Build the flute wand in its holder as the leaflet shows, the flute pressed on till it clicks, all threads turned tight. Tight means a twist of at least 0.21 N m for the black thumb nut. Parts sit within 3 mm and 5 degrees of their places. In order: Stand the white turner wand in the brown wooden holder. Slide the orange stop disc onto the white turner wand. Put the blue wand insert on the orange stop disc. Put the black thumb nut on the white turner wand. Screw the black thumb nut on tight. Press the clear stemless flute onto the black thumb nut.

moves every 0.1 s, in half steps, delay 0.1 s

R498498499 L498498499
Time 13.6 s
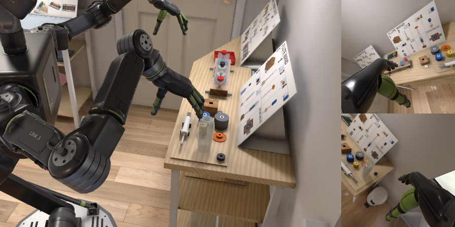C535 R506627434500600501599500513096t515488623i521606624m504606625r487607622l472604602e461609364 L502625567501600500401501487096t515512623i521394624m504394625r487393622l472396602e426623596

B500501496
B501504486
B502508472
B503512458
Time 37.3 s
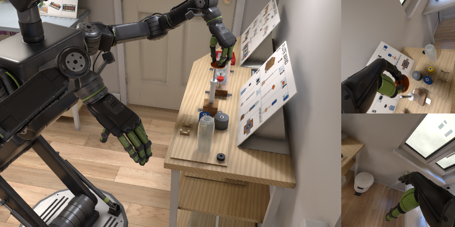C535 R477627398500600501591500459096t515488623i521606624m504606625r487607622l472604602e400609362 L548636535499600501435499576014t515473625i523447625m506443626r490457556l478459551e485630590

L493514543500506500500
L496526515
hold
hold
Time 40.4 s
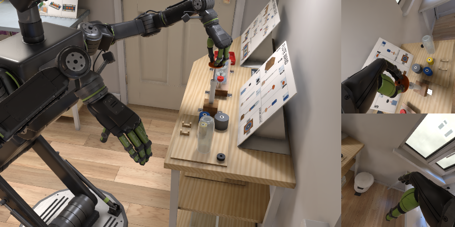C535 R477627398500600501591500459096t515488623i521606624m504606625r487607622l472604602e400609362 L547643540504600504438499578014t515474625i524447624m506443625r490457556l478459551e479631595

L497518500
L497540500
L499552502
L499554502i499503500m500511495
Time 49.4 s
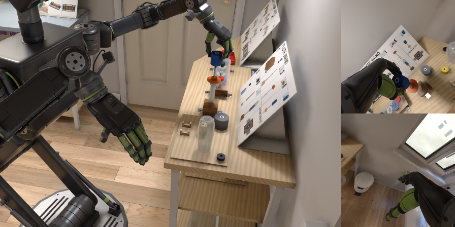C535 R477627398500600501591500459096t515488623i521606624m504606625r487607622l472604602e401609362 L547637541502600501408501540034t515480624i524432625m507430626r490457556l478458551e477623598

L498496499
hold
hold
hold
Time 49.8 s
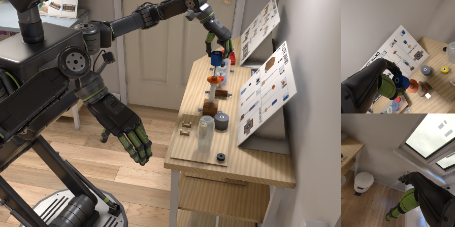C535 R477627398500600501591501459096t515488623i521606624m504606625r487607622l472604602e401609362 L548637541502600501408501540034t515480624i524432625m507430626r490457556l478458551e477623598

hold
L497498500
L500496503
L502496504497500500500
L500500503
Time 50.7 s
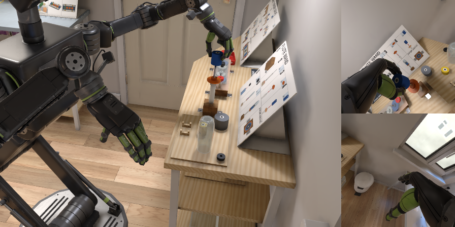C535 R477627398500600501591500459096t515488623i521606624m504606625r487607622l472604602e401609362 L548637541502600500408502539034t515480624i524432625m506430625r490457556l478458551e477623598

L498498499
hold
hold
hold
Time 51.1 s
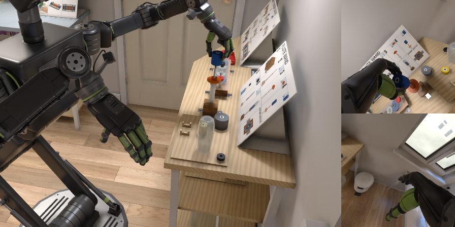C535 R477627398500600501591501459096t515488623i521606624m504606625r487607622l472604602e401609362 L548637541501600500408501540034t516480624i524431625m506430625r490457556l478458551e477623598

L497498497
L495496496
L494496495
L495500496
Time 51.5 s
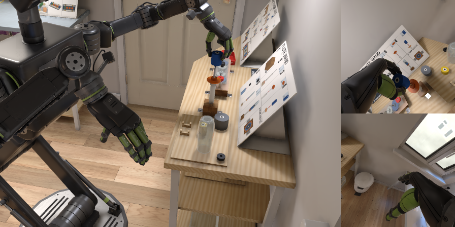C535 R477627398500600501591500459096t515488623i521606624m504606625r487607622l472604602e401609362 L548637541501600500408501540034t516480624i524431625m506430625r490457556l478458551e477623598

L496504499
L497506500
L497506500
hold
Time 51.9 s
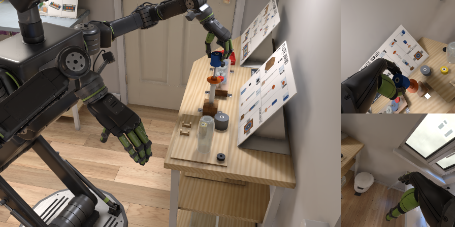C535 R477627398500600501591500459096t515488623i521606624m504606625r487607622l472604602e401609362 L548638541502600500408501540034t516480624i524431625m506430625r490457556l478458551e476623598

Lt500479495m500510497
hold
hold
L498512499
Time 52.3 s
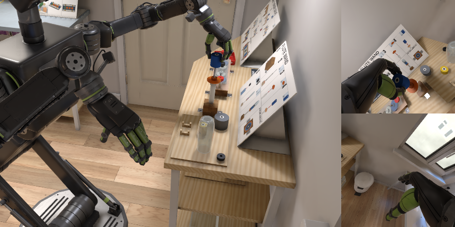C535 R477627398500600501591500459096t515488623i521606624m504606625r487607622l472604602e401609362 L548638541501600500408501540034t515480624i524431625m506430626r490457556l478458551e476623598

L498530499
L497540500
L497542500
L497542500
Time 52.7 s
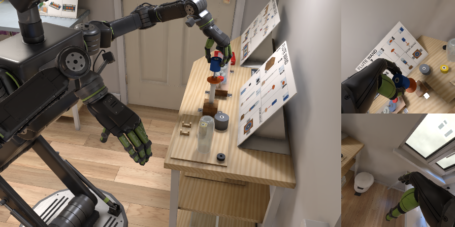C535 R477627398500600501591501459096t515488623i521606624m504606625r487607622l472604602e401609362 L548645541501600500408501540034t515480624i524431625m506430626r490457556l478458551e474624600

L497536500
L498520499
hold
hold
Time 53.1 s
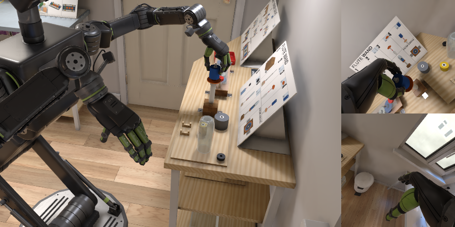C535 R477627398500600501591500459096t515488623i521606624m504606625r487607622l472604602e401609362 L548652541501600500408501540034t515480624i524431625m506430626r490457556l478458551e472625601

hold
L497496500503500500500t501489498i499505499m500506498
L497496500503498500500t500499500i500501500m500501500
L497498497500498500500t500502500i500498500m500498500
L497494497t500504500i500496500m500496500
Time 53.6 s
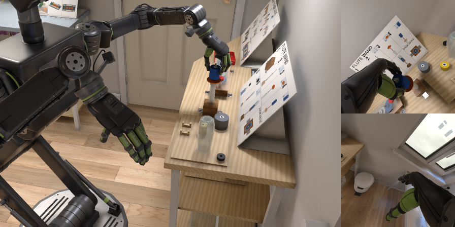C535 R477627398500600501591501459096t515488623i521606624m504606625r487607622l472604602e401609362 L548652541501600501408501539036t514481624i524431626m506429626r490457556l478458551e473625601

L497474500t500507500i500489500m500490500r500501502l500501501
L498450496500502500500r500504504l501503503
L498442480500510500500t501502500i500494500m500495500r500501505l500501504
L498452462500518500500m500499499r500501503l500501503
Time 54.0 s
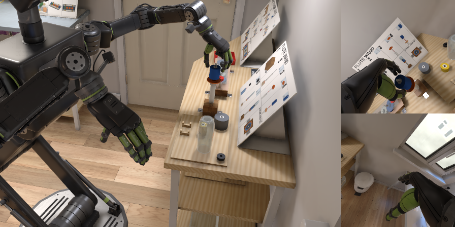C535 R477627398500600501591500459096t515488623i521606624m504606625r487607622l472604602e401609362 L548647541501600501408501539051t514487624i524421626m506421626r490458558l478460552e474625600

L500490440500528500500m500501499r500499505l500499504
L500526425500534500500t500499500l501501504
L499544419500536500500l501501504
L497546418500538500500r500500502e531514466
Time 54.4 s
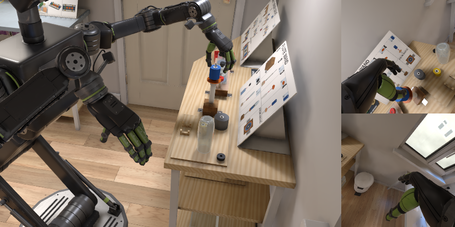C535 R477627398500600501591500459096t515488623i521606624m504606625r487607622l472604602e401609362 L548644529501600501417501556052t515487624i524420626m506420625r490459563l478460557e481626594

L497546418500538500500e533512463
L500546418500536500500r500501501e534520455
L499546419500536500500r500501501e536526449
L500544418498536499500
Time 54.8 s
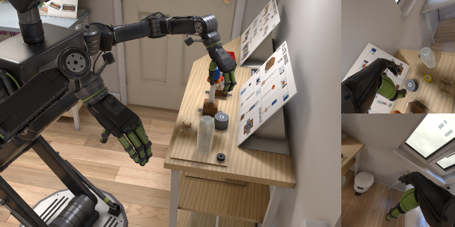C535 R477628398499600501591501459096t515488623i521606624m504606625r487607622l472604602e400609362 L549655511501600501436499577051t515486624i524420626m506420625r490459565l479461559e489630585

L497550418500538500500
L497544418498538499500
L499546419498536499500
L500546418500536500500
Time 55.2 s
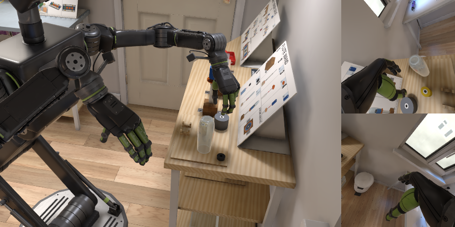C535 R477627398500600501591500459096t515488623i521606624m504606625r487607622l472604602e401609362 L549667491501600501463500593051t515486624i524420626m506420625r490460566l479461559e497636569

L500546418500536500500
L499546419500536500500
L498552426500534500500
L499558435498530499500
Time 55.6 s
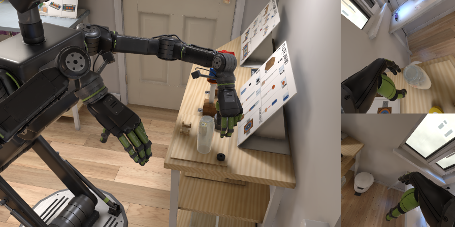C535 R477627398500600501591500459096t515488623i521606624m504606625r487607622l472604602e400609362 L550677473500600501489499599051t515486624i524420626m506420625r490460566l479461559e502641551

L499558460498518499500
L497552487
L497530503
hold
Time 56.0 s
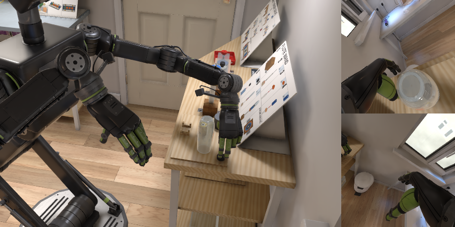C535 R477628397500600501591501459096t515488623i521606624m504606625r487607622l472604602e400609362 L550690466500600501500499600051t515486624i524420626m506420625r490460566l479461560e501646544

hold
hold
hold
hold
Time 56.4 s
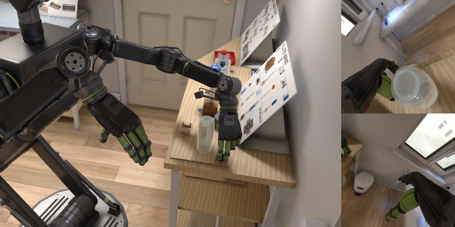C535 R477627397500600501591500459096t515488623i521606624m504606625r487607622l472604602e400609362 L550690466501600500500500600051t515486624i524420626m506420625r490460566l479461560e501646545

L500498503500502500500
hold
L499496502500500500500
hold
hold
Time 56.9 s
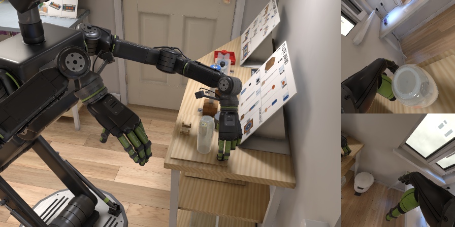C535 R477627397500600501591501459096t515488623i521606624m504606625r487607622l472604602e400609362 L550690467501600501501499600051t515486624i524420626m506420625r490460566l479461560e501646544

hold
L499512502e498500499
L499526502e497506497
L497534503e497510497
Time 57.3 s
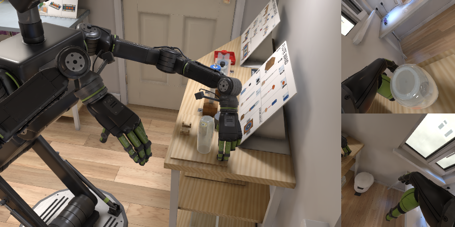C535 R477627398500600501591500459096t515488623i521606624m504606625r487607622l472604602e400609362 L550692467501600501501499600051t515486624i524420626m506420625r490460566l479461560e501646544

L499530502498500499500e497514497
L499516502
L499504502
hold
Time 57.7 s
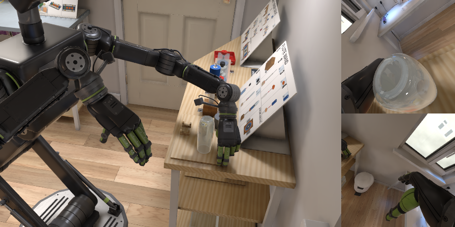C535 R477627398500600501591500459096t515488623i521606624m504606625r487607622l472604602e400609362 L550697467501600500501500600051t515486624i524420626m506420625r490460566l479461560e501648544

hold
Lt500495500i500505500m500505500
hold
Lt500495500i500506500m500505500
Lt500496500i500506500m500505500
Lt500496500i500506500m500504500
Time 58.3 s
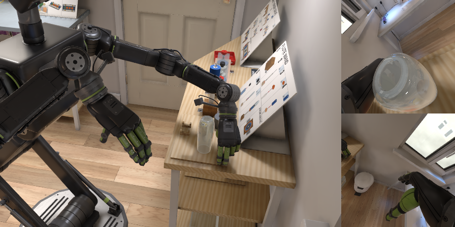C535 R477627397500600501591500459096t515488623i521606624m504606625r487607622l472604602e400609362 L550697467501600500501500600040t515481624i524426626m506426625r490460566l479461560e501648544

Lt500496500i500506500m500504500
Lt500496500i500506500m500504500
Lt500496500i500507500m500504500
Lt500495500i500507500m500504500
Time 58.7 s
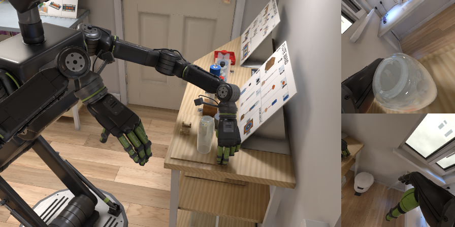C535 R477627397500600501591500459096t515488623i521606624m504606625r487607622l472604602e400609362 L550697467501600500501500600029t515477625i524434626m506431625r490460566l479461560e501648544

Lt500495500i500507500m500504501
Lt499500500i499502499m500505500
Lt500497500i499504499m500501500
Lt501488497i499507498m500503498r500500499l500499499
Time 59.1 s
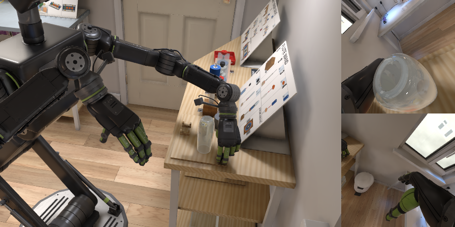C535 R477627397500600501591500459096t515488623i521606624m504606625r487607622l472604602e400609362 L550697467501600500501500600024t515476625i524438626m506435626r490460566l479461560e501648544

Lt502479494i499510497m500506497r500500497l501500497
Lt502477493i498511496m500508496l501500497
Li497513496m500509497r500500497l501500497
Lt503479494m500510496r500500497l501500497
